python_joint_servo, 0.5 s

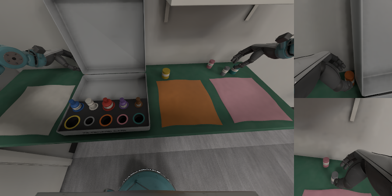R joints 110 74 -88 81 -84 47 -147, 662 -447 80, 15 45 -88, 95 -31 0, 42, tips 15 18 124, 22 75 126, 4 76 125. L joints 96 71 -79 92 85 -34 47, 678 358 60, 24 -55 -80, -96 -27 -10, 46, tips 15 -17 124, 21 -77 126, 4 -77 125. Torso joints 115. Base. Camera 235 0 374, 59 0 -81, 0 -100 0
right.servo_j([1.918, 1.284, -1.540, 1.414, -1.471, 0.828, -2.564])
right.gripper.move(0.042)
right.move_thumb(0.015, 0.018, 0.124)
right.move_index(0.022, 0.075, 0.126)
right.move_middle(0.004, 0.076, 0.125)
left.servo_j([1.676, 1.244, -1.381, 1.602, 1.485, -0.599, 0.824])
left.gripper.move(0.046)
left.move_thumb(0.015, -0.017, 0.124)
left.move_index(0.021, -0.077, 0.126)
left.move_middle(0.004, -0.077, 0.125)
torso.move(0.115)
base.move(0.000, 0.000, 0.000)

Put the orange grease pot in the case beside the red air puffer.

right.move_index(0.022, 0.074, 0.126)
right.move_middle(0.004, 0.075, 0.125)
left.servo_j([1.657, 1.224, -1.389, 1.598, 1.447, -0.576, 0.856])
left.gripper.move(0.045)
left.move_thumb(0.015, -0.017, 0.125)
left.move_index(0.021, -0.078, 0.125)
